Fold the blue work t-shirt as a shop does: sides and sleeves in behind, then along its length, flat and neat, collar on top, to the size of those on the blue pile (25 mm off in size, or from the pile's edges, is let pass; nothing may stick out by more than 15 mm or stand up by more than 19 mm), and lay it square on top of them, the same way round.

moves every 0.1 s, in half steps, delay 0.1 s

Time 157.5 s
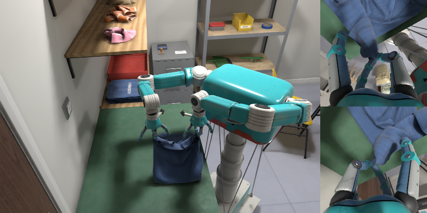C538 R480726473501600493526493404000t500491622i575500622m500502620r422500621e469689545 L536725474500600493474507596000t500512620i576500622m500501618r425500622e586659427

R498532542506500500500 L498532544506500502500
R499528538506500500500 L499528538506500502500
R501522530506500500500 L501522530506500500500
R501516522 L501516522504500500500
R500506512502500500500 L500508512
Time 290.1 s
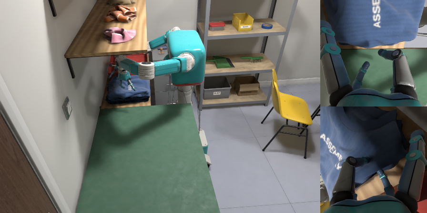C538 R400765692503581442496559581028t500479623i592500612m500520623r409500613e456730765 L424738622499598518567488573032t500523623i596500608m500477623r407500611e470675557

Rt500501500r495500495
Rt500502499m500498499r498500498
Rt500505498i498500502m500493497
Rt500508497i495500504m500488495r502500502
Rt500507497i495500504m500489496r505500504
Rt500505498i495500504r506500505
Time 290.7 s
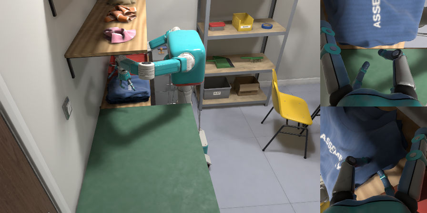C538 R400765692503581442496559581021t500482621i595500610m500516621r406500611e456730765 L424738622499598518567488573032t500523623i596500608m500477623r407500611e470675557

Rt500501500i495500504m500499500r506500504
Rt500499501i495500504m500502502
Ri494500504m500504502r501500501
Rt500498501i498500501m500504502r501500501
Ri501500499r500500499
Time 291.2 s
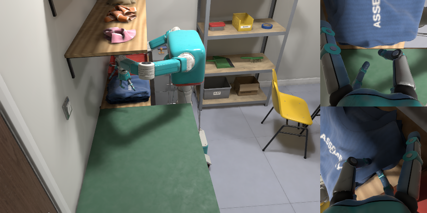C538 R400765692503581442496559581015t500484621i587500616m500513620r413500616e456730765 L424738622499598518567488573032t500523623i596500608m500477623r407500611e470675557

R502494502504500500500t500499501i503500498m500503501r496500497
R502492504510500500500t500499501i504500497m500502501
R502486504518498503500i504500497m500502501
R502480506524498503500i504500497r497500498
R504468504526500501500i504500497r497500497
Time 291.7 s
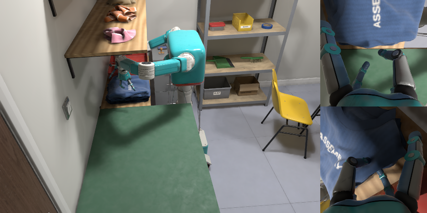C538 R400764693503585448495552585021t500482622i589500614m500517622r409500613e454727765 L424739622499598518567488573032t500523623i596500608m500477623r407500611e470675557

R506458502526500501500
R508452502526498503500t500498501i505500496m500503501r497500497
R510452502524496503500t500497501m500504501r494500495
R512456502518488505500
R514464503510476506500t500498500
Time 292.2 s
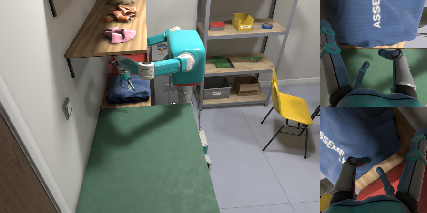C538 R401754694502595470493530595025t500481623i596500609m500519623r408500612e449717761 L424738622499598518567488573032t500523623i596500608m500477623r407500611e470675557

R516468505504470508500r498500498
R518468509502470508500
R522468509504470506500
R524472509504468506500
R526474511504468508500
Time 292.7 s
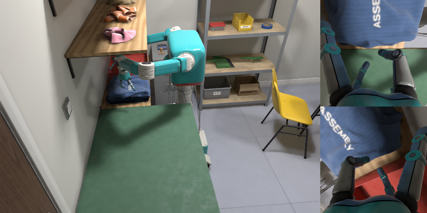C538 R405745696502597476467523591029t500479623i597500608m500521623r404500608e448712762 L424738622499598518567488573032t500523623i596500608m500477623r407500611e470675557

R528474511504468508500
R530478511504470508500
R532482513504470506500
R531486515502470506500
R529488515502474506500
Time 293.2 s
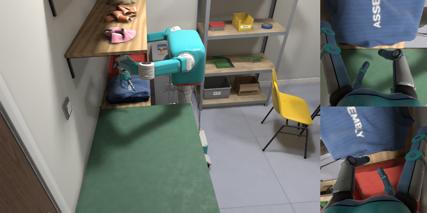C538 R413740699502598480440517578029t500479623i597500608m500521623r404500608e449710767 L424739622499598518567488573032t500523623i596500608m500477623r407500611e470675557

R526492511504478504500
R522494509502484504500
R514496505500490502500
hold
hold
